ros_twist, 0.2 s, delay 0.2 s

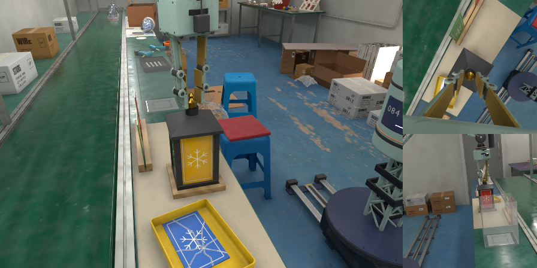R 930 60 276, 0 0 -100, -92 -39 0, 39. Base. Camera 1063 739 551, -20 -85 -49, -97 24 -2

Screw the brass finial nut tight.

twist: {linear: {x: 0.000, y: 0.000, z: 0.000}, angular: {x: 0.00, y: 0.00, z: 1.51}}
gripper: {position: 0.039}
cmd_vel: {linear: {x: 0.000, y: 0.000}, angular: {z: 0.00}}
